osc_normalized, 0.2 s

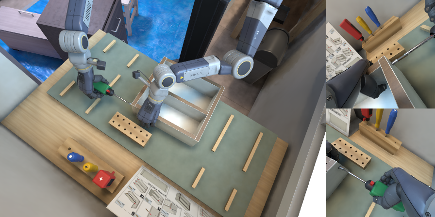R 589 -179 118, -40 22 -89, 92 3 -40, 36, tips 14 19 125, 20 69 125, 2 69 125, -13 69 122, -28 66 109. L 592 32 64, -4 1 -100, -100 1 4, 10, tips 15 -30 124, 22 -55 125, 4 -55 125, -13 -55 121, -28 -54 109. Base. Camera 798 170 840, -34 -12 -93, -49 87 7

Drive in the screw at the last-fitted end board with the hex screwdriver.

[0.000, 0.000, 0.000, -0.002, 0.007, 0.015, 0.56, 0.000, 0.000, 0.000, 0.000, 0.000, 0.000, 0.000, 0.000, 0.000, 0.000, 0.000, 0.000, 0.000, 0.000, 0.000, 0.000, 0.000, 0.000, 0.000, 0.000, 0.000, 1.00, 0.000, 0.000, 0.000, 0.000, 0.000, 0.000, 0.000, 0.000, 0.000, 0.000, 0.000, 0.000, 0.000, 0.000, 0.000, 0.000, 0.000, 0.000]
